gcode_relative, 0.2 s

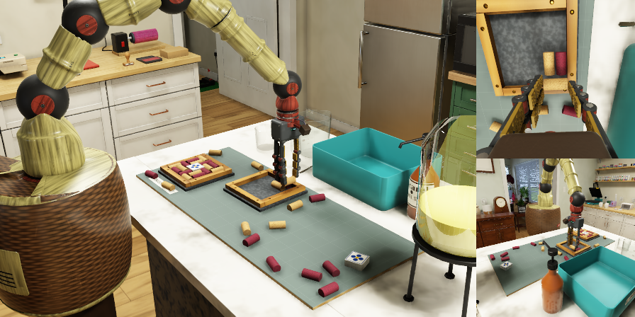R 533 -433 79, 0 0 -100, 93 -37 0, 44. Base. Camera -879 -1191 832, 76 51 -40, 54 -84 -5

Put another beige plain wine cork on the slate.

G91 G1 X0.4 Y0.5 Z-4.0 A-0.5 B-0.3 C0.5 S40.3
